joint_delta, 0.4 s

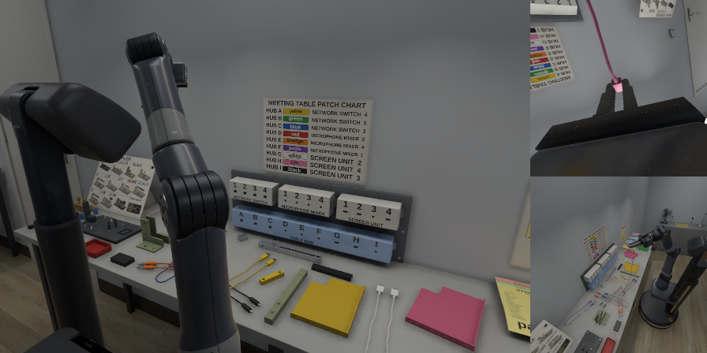R joints -58 13 27 -24 71 16, 391 364 625, 79 53 -30, -56 83 0, 16. Torso joints 337. Base. Camera -268 -271 640, 85 45 -29, 46 -89 -1

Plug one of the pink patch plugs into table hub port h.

R500500500500500500484
